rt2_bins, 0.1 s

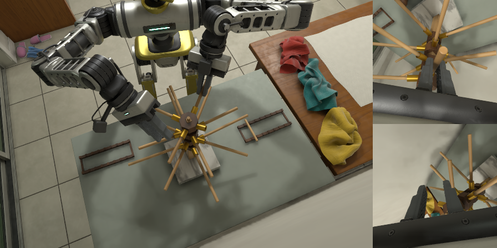R 573 -16 438, 48 52 -71, -24 -69 -68, 30. L 412 111 364, 40 -23 -89, 50 86 0, 9. Base. Camera 810 37 1005, -42 2 -91, 12 99 -4

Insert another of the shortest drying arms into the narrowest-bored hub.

0 128 128 128 128 128 128 186 129 127 128 128 128 128 255 128 128 128
